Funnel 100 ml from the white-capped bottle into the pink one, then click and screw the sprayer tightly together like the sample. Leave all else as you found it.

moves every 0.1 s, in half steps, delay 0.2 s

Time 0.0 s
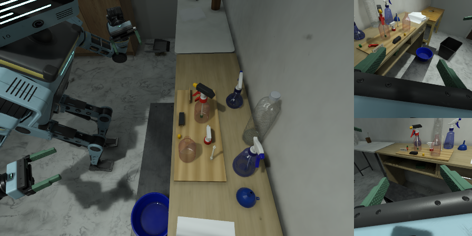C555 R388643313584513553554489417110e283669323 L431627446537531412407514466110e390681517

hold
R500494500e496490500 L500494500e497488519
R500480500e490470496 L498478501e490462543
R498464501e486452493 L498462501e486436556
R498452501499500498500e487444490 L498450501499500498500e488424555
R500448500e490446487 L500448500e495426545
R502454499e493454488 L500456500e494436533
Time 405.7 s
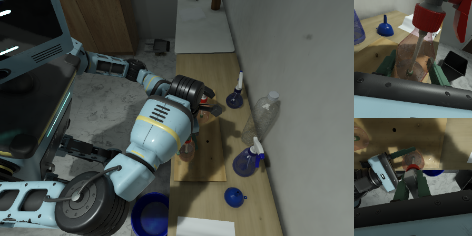C555 R497639333500600500518500402017e454589269 L496665328524526406403499475063e434653439

R502502499500514500500 L506502504501490497504
R502500499500512500500
R502500499500512500500
R501500497500512500500
R501500497498512501500
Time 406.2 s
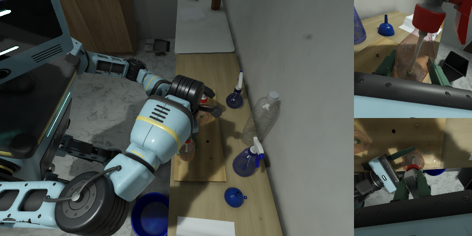C555 R497639333500600501512501401017e454589269 L497665328525527407403499474064e434653439

R501500497498512501500
R502500499498512501500
R500500500
hold
hold
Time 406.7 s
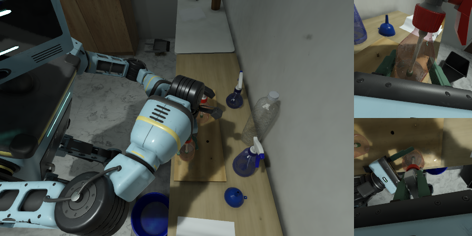C555 R497639333500600501507501400017e454589269 L497665328526527407404499473064e434653439

R499500498500504500500
R499500498500498500500
R500500500500494500500
R500500500
R500500500498498501500
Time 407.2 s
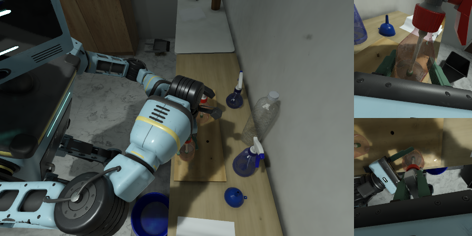C555 R497639333501600501508501400017e454589269 L497665328527527407404500472064e434653440

hold
hold
hold
R499500498500500500527
hold
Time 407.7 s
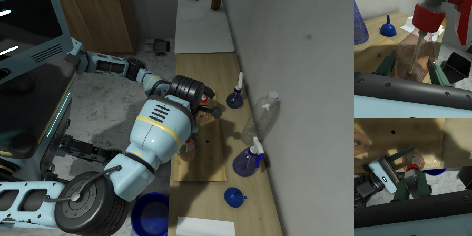C555 R497639333501600501511501401017e454589269 L497665328528526408404500471064e433653440

hold
hold
hold
hold
hold
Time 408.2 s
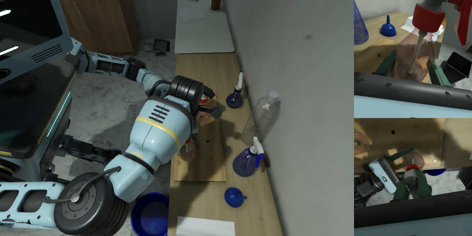C555 R497639333501600501511501401025e454589268 L497665328528526408404500471064e433653440

R501500502
hold
hold
hold
L500502500500500500536
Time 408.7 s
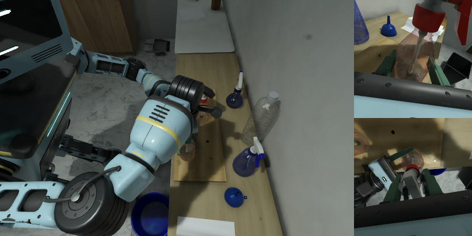C555 R497639333501600501511500401044e454589269 L497665329528526408404500471064e433653440

hold
hold
hold
hold
L500498500
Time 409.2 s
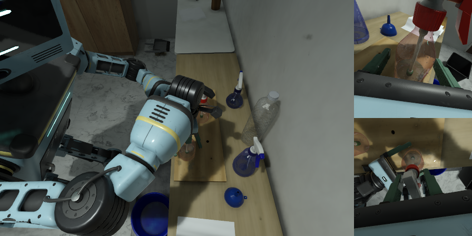C555 R497639333501600501511500401044e454589269 L497665329528526408404500471099e433653440

hold
hold
hold
hold
hold
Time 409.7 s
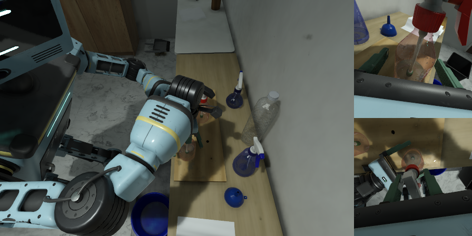C555 R497639333501600501511501401044e454589269 L497665329528526408404500471100e433653440

hold
hold
hold
hold
hold
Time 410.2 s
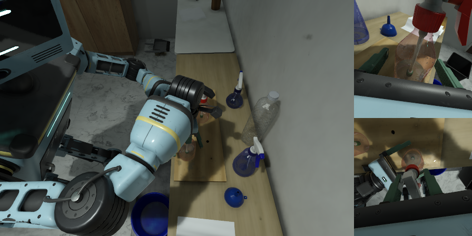C555 R497639333501600501511501401044e454589269 L497665329528526408404500471100e433653440

hold
hold
hold
hold
hold
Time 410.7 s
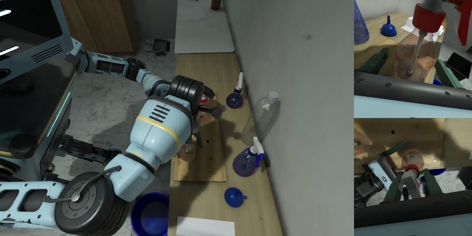C555 R497639333501600501511501401044e454589269 L497665329528526408404500471100e433653440

hold
hold
hold
hold
hold
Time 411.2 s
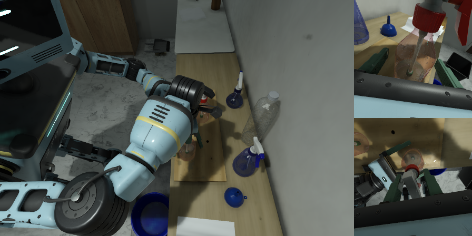C555 R497639333501600501511501401044e454589269 L497665329528526408404500471100e433653440

hold
hold
hold
hold
hold
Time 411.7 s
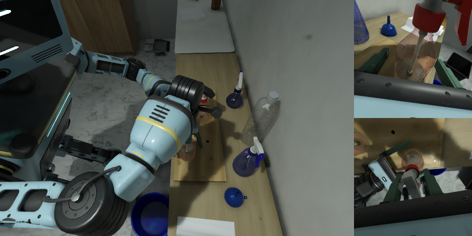C555 R497639333501600501511501401044e454589269 L497665329528526408404500471100e433653440

hold
hold
hold
hold
hold
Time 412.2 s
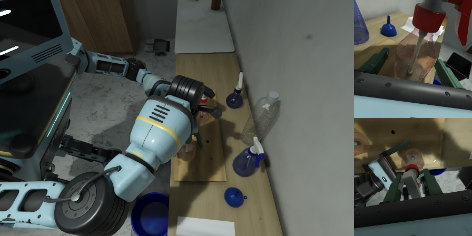C555 R497639333501600501511501401044e454589269 L497665329528526408404500471100e433653440

hold
hold
hold
hold
hold
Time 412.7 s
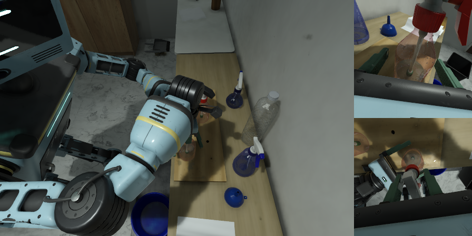C555 R497639333501600501511501401044e454589269 L497665329528526408404500471100e433653440

hold
hold
hold
hold
hold
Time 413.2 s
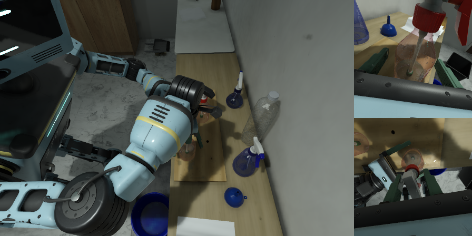C555 R497639333501600501511501401044e454589269 L497665329528526408404500471100e433653440

hold
hold
hold
hold
hold
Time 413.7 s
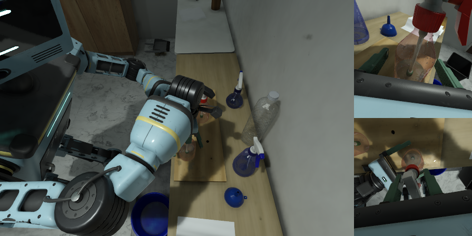C555 R497639333501600501511501401044e454589269 L497665329528526408404500471100e433653440

R500482500 L496496512
R499460498 L491492530
R495434493 L481484558503500501500
R488424481500498496500 L473480576507502501494
R471438456502494488500 L474482578518502501500
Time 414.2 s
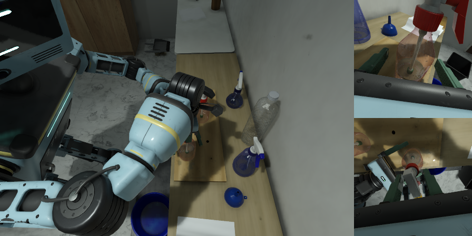C555 R497635333501600501511501401044e453587269 L496664332528526408404500471100e432652442

R454466430504490483500 L475490565531504502494
R445484414507488480500 L478498550546508502500
R440488408506488478500 L480504545558508504494
R438490409504488479500 L483506542562508504500
R439490410505486481500 L485506543562506504494
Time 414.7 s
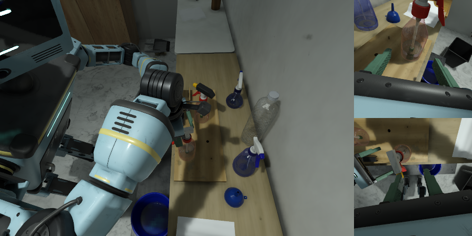C555 R488622319512599504517502401044e447581249 L490661350525547415403506475088e428640457

R438492409505486481500 L488506544563508506500
R438490409506488478500 L492506544562510509494e546444470
R439488410506488478500 L500504541560510510500
R439488410504486479500 L507504543563512511494
R445492419504488483500 L512508540562514513500
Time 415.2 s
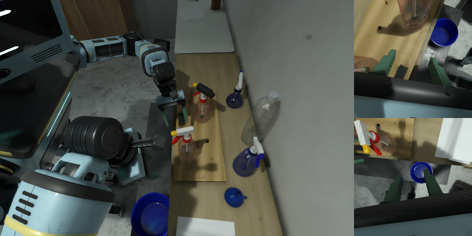C555 R471620295531594511529502404044e428584218 L486663362517587453402513487070e438625454

R455492432505490485500 L516506539560514514494
R469494452502494490500 L516504534554512515500
R481496471501496493500 L515502531547510513494
R491500489 L509502522532508509500
L506500515519504505494
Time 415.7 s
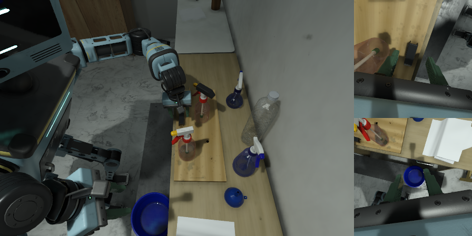C555 R457617276545587519538500408044e402592199 L490664373505600504400505504058e451614439

R500500500
L502500499503502501496
hold
L500500500
hold
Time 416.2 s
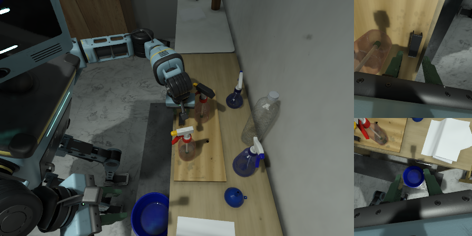C555 R456617274546587519539500408044e399593198 L492664376501598521400499509042e454612432

hold
hold
hold
hold
hold
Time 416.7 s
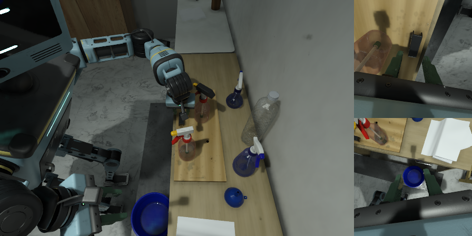C555 R456617274546587519539500408044e399593198 L492664376501598521400499509042e454612432

hold
hold
hold
L500510500500498500500
L499522503
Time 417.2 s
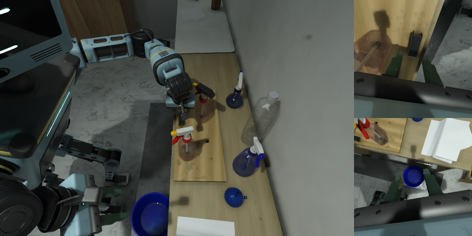C555 R456617274546587519539500408044e399593198 L492664376501598521400499509042e454612432

L499538503500496500500
L499548503499494498500
L499546503
L499536503
L498522501
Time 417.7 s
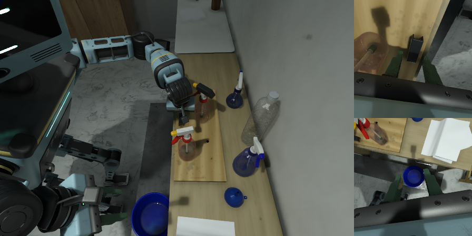C555 R456617274546587519539500408044e399593198 L491671377501598521400500506042e453615433

L500514500
hold
hold
hold
L499500498500500500460
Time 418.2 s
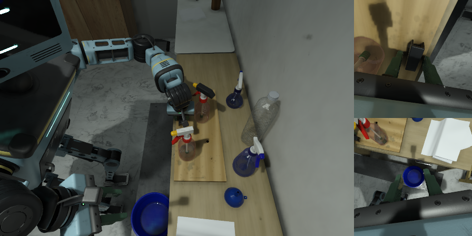C555 R456617274546587519539500408044e399593198 L491677377501598521400500505042e453618433

L500500500500500500460
L500500500500500500466
hold
hold
hold
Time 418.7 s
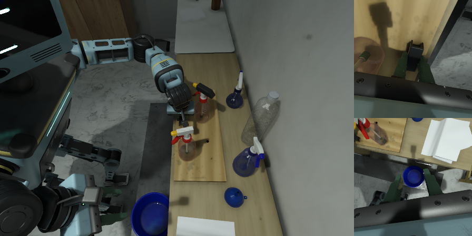C555 R456617274546587519539500408044e399593198 L491677377501598521400500505022e453618433

hold
hold
hold
hold
hold
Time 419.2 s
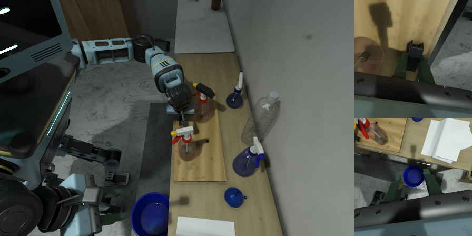C555 R456617274546587519539500408044e399593198 L491677377501598521400500505022e453618433

hold
hold
L500484500
L500466500
L499440498498502501500
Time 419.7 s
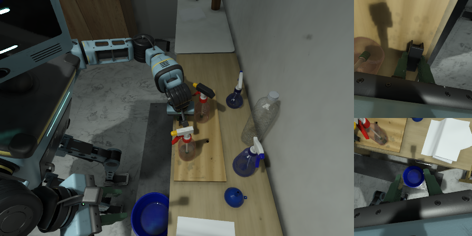C555 R456617274546587519539500408044e399593198 L491677377501598521400500505022e453618433

L500418496498504501500e505452502
L502402490498510501500e507426497
L503396486500516500500e508412488
Re498494501 L504392483498518501500e505410485
Re497496499 L504392483499518503500e496408484
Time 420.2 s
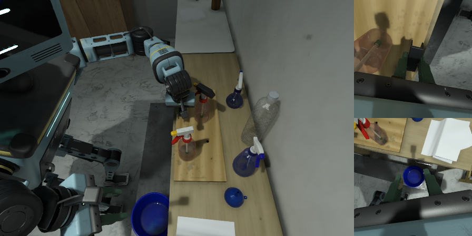C555 R456617274546587519539500408044e399593198 L492660376502598520400500509022e454608433

L504392483498520501500e493406479
L503394481498520501500e490420480
L504402479498524501500e488428477
L506412474498530501500e487434473
L507434465498542501500e493454468
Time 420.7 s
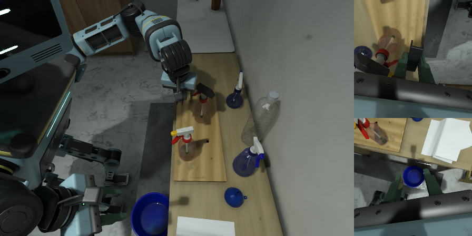C555 R456617274546587519539500408044e399593198 L492631371504598518404499527022e452584429

L509456453497552499500
L511478443499564498500
L513494436499572498500
L513516432498576496500
L511532433500574496500
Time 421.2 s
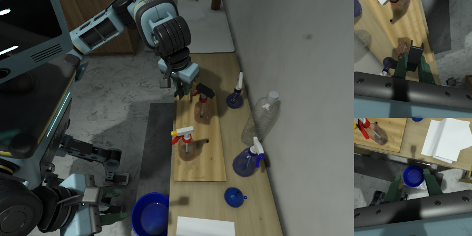C555 R456617274546587519539500408044e399593198 L494615361511599513423500564022e452574420

L509536449502558495500
L506530463500542496500
L503516481499522498500
hold
hold
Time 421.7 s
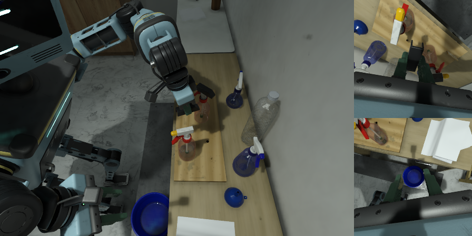C555 R456617274546587519539500408044e399593198 L497622345519598505471501596022e455579413

hold
hold
hold
hold
hold
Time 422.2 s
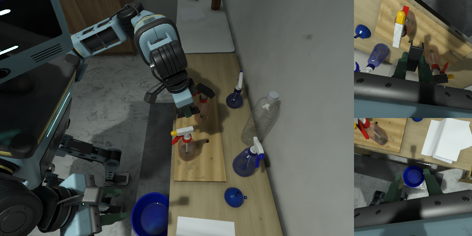C555 R456617274546587519539500408044e399593198 L497622345519598504474501597022e455579413

hold
hold
hold
hold
hold
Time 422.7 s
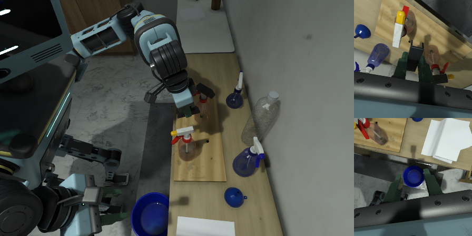C555 R456617274546587519539500408044e399593198 L497622345519598504474501597022e455579413

hold
hold
hold
hold
hold
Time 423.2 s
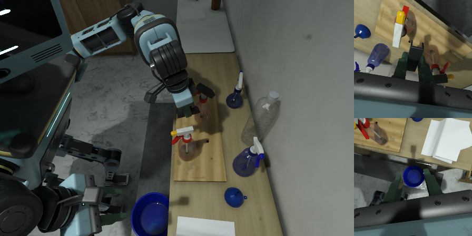C555 R456617274546587519539500408044e399593198 L497622345519598504474501597022e455579413

hold
hold
hold
hold
hold
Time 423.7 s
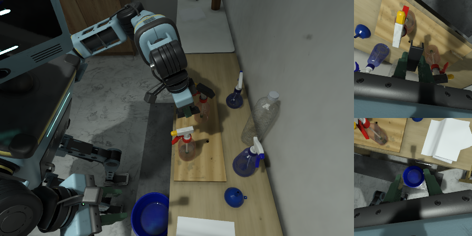C555 R456617274546587519539500408044e399593198 L497622345519598504474501597022e455579413

hold
hold
hold
hold
hold
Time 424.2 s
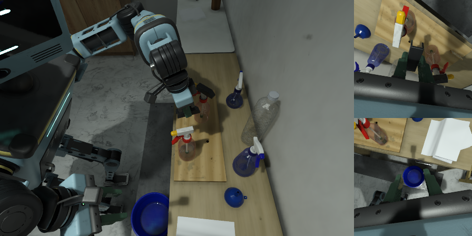C555 R456617274546587519539500408044e399593198 L497622345519598504474501597022e455579413

hold
hold
hold
hold
hold
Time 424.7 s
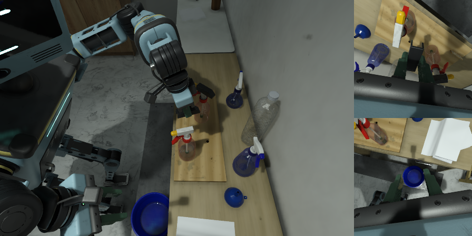C555 R456617274546587519539500408044e399593198 L497622345519598504474501597022e455579413

hold
hold
hold
hold
hold
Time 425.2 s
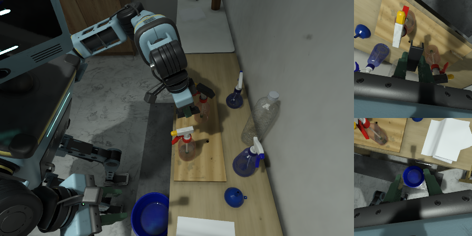C555 R456617274546587519539500408044e399593198 L497622345519598504474501597022e455579413

hold
hold
hold
hold
hold
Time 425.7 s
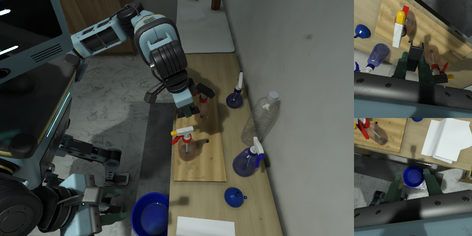C555 R456617274546587519539500408044e399593198 L497622345519598504474501597022e455579413

hold
hold
hold
hold
hold
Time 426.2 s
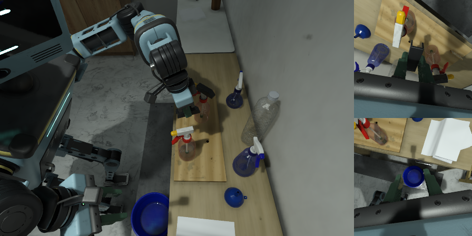C555 R456617274546587519539500408044e399593198 L497622345519598504474501597022e455579413

hold
hold
hold
hold
hold
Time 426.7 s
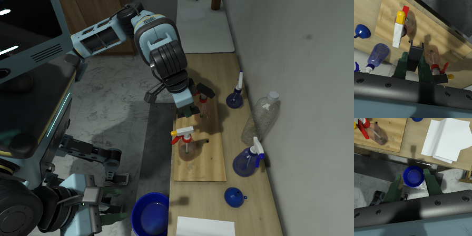C555 R456617274546587519539500408044e399593198 L497622345519598504474501597022e455579413

L500502494496502495500
L501506487489504489500
L501508476476506479500
L501510465467508473500
L500512463467508473500e494518548
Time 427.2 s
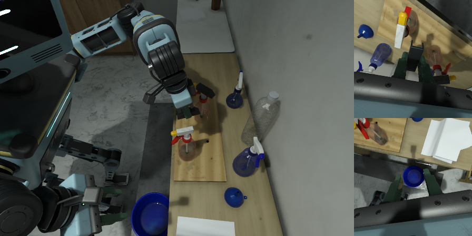C555 R456617274546587519539500408044e399593198 L497623343523597500475506597022e455580414

L500514468473506477500
L499514481483504485500
L500516494
L501512497
L502506495
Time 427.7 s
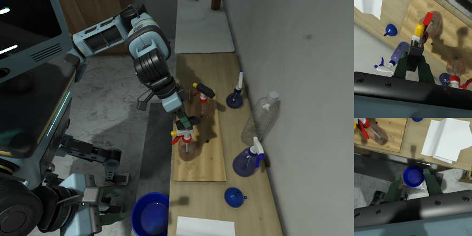C555 R456617274546587519539500408044e399593198 L497626335542587475485534593022e454585424

hold
L502500495
L502500495505500502500
L500502496512498504500
L500502496519498505500
